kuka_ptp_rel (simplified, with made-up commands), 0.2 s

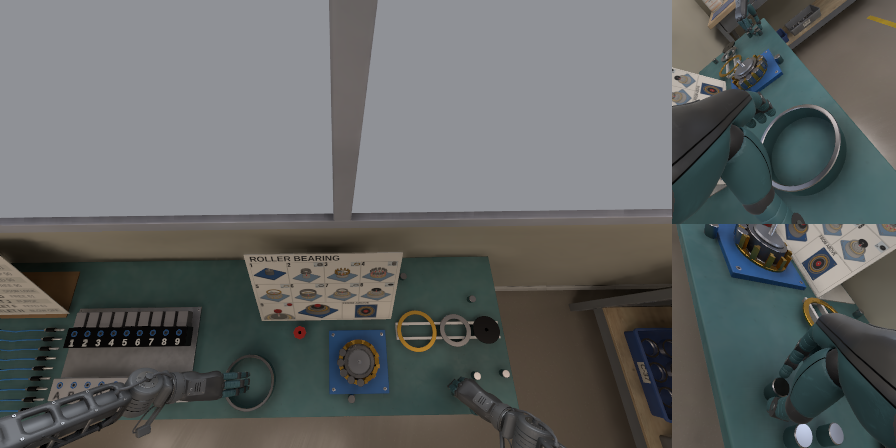R joints -41 40 -22 72 -31 23 36, 70 -359 25, 0 1 -100, 70 72 1, 15, tips 15 26 124, 15 68 125, 6 44 74, -10 40 66. L joints -5 68 -73 93 -44 17 45, 98 321 98, 0 0 -100, -2 100 0, 96, tips 15 30 113, 21 -123 113, 4 -123 114, -13 -124 111. Torso joints 752. Base. Head 0 69. Camera 216 0 1030, 36 0 -93, 0 -100 0

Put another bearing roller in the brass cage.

R: PTP_REL {A1 0.09, A2 -0.13, A3 0.04, A4 -0.32, A5 0.01, A6 0.21, A7 -0.13}
R: GRIP(9.2)
R: SET_thumb({thumb_x 0.1, thumb_y 1.5, thumb_z 0.0})
R: SET_index({index_x 0.0, index_y -1.8, index_z 0.0})
